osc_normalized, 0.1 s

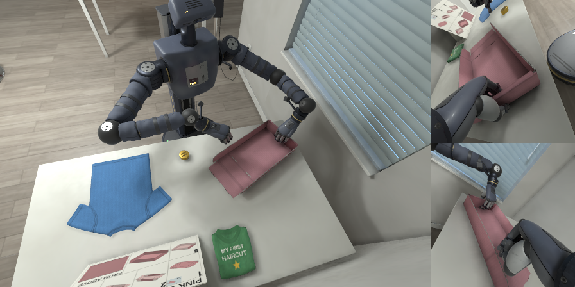R 470 -47 889, 23 26 -94, 62 70 35, 0, tips 21 43 81, 18 45 123, 6 43 74, -10 40 66, -22 39 60. L 560 261 798, -1 12 -99, -11 99 12, 5, tips 16 -41 123, 21 -61 124, 5 -62 124, -12 -61 122, -27 -61 109. Base. Camera 856 -403 1677, -42 32 -85, 54 84 5

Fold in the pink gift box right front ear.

[0.008, -0.077, -0.039, 0.000, 0.002, 0.038, 1.00, 0.000, 0.000, 0.000, 0.000, 0.000, 0.000, 0.000, 0.000, 0.000, 0.000, 0.000, 0.000, 0.000, 0.000, 0.000, 0.000, 0.000, 0.000, 0.000, 0.000, 0.000, 1.00, 0.000, 0.000, 0.000, 0.000, 0.000, 0.000, 0.000, 0.000, 0.000, 0.000, 0.000, 0.000, 0.000, 0.000, 0.000, 0.000, 0.000, 0.000]
